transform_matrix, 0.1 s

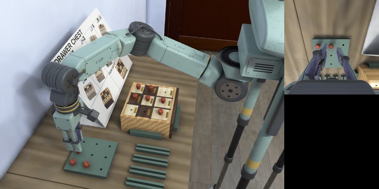R 691 319 70, 0 0 -100, 0 -100 0, 29. Base. Camera 383 802 720, 16 -74 -65, -98 -21 0
matrix: 1.000 -0.003 -0.004 0.691 -0.003 -1.000 -0.003 0.319 -0.004 0.003 -1.000 0.070; gripper: 0.029
base: 0.000 0.000 0.000

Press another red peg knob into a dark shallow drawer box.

matrix: 1.000 -0.003 0.004 0.692 -0.003 -1.000 0.002 0.320 0.004 -0.002 -1.000 0.069
